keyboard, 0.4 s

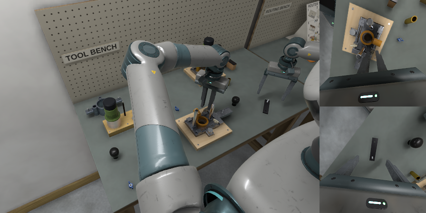R 562 699 775, 0 100 0, -90 1 43, 104. L 216 676 672, 0 100 0, -84 0 55, 22. Base. Camera 761, 0 71 70, 100 0 0

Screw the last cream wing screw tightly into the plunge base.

L> q48
